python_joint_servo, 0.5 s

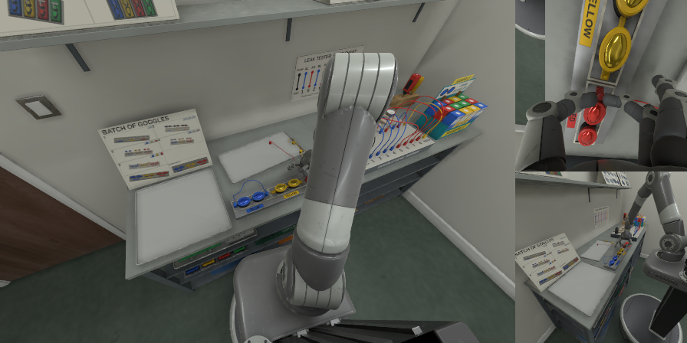R joints 20 28 -12 118 6 39 -75, 482 -228 866, 7 3 -100, 93 37 7, 8, tips 0 -18 158, 30 95 176, 0 13 160, -30 95 176. Torso joints 730. Base. Camera 12 139 1593, 61 -15 -78, -24 -97 0
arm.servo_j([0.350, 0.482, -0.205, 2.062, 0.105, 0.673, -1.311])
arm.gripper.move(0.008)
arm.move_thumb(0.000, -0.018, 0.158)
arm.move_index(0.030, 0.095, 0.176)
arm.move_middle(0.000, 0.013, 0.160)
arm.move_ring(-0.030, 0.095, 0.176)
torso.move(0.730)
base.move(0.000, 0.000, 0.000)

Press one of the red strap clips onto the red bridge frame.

arm.servo_j([0.352, 0.490, -0.201, 2.064, 0.109, 0.664, -1.311])
arm.gripper.move(0.000)
arm.move_thumb(0.000, -0.010, 0.154)
arm.move_middle(0.000, 0.001, 0.154)
torso.move(0.729)
